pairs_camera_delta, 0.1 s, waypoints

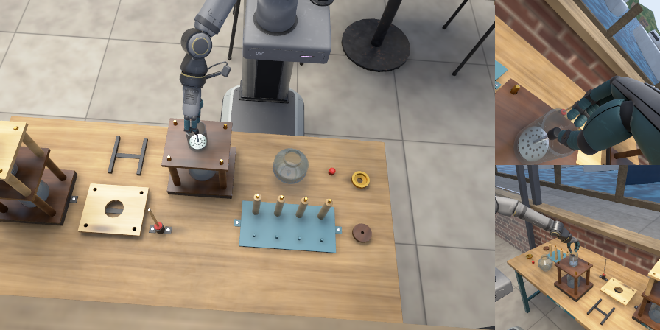R -140 -110 1062, -3 48 88, -23 85 -48, 16, tips 13 25 104, 17 53 105, 3 53 105. Base. Camera 1206, 3 -44 -90

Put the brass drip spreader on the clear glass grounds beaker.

position x=+66 y=+8 z=-8 rotation rx=+0.7 ry=-2.9 rz=-6.4 grip=+31 thumb thumb_x=+0 thumb_y=-17 thumb_z=+0 index index_x=+0 index_y=+18 index_z=+0 middle middle_x=+0 middle_y=+18 middle_z=+0 | base forward=-1 left=+0 turn_left=+0.0
